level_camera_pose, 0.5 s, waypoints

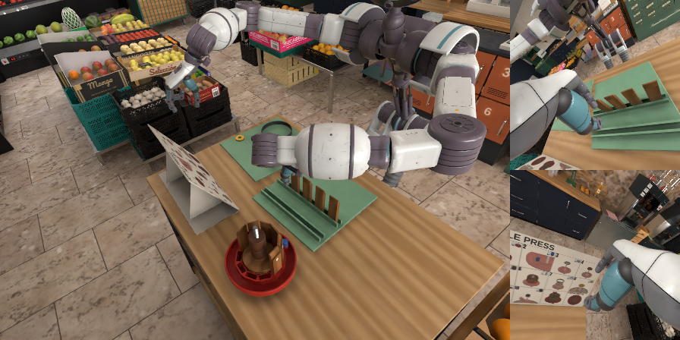R -333 603 1038, 0 100 0, -97 0 -24, 43, tips 21 14 154, 21 101 155, 8 54 93. L 44 737 746, -6 99 13, -53 8 -85, 12, tips 22 -35 153, 23 -81 155, 9 -54 92. Base. Camera 1806, -7 68 73, 99 10 0
R417651509500600500403500476043t500500500i500500500m500500500 L511684437494599513447508415012t500500500i500500500m500500500 B500500500

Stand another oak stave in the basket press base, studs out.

R417651510500600500403500476043 L518693462500600509428506431012t500500499
